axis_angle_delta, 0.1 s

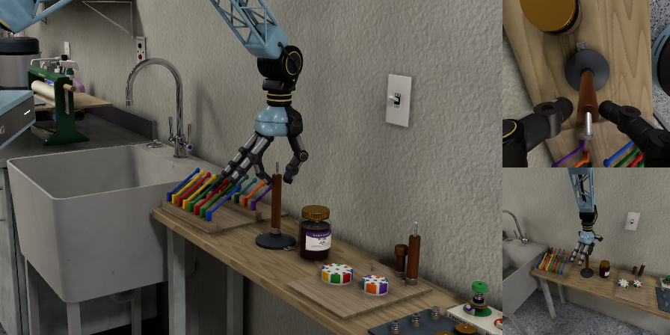R 763 165 175, 0 0 -100, -96 -26 0, 29, tips 0 -27 176, 30 122 159, 0 25 178, -30 123 159. Camera 579 -1423 612, 7 96 -25, 100 -7 1

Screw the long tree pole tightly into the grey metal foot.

position: -0.1 0.0 0.1; rotation: 0.05 -0.19 -0.98 2.5; gripper: 2.0; thumb: 0.0 0.5 0.0; index: 0.0 0.3 -0.2; middle: 0.0 -0.4 0.0; ring: 0.0 0.3 -0.2
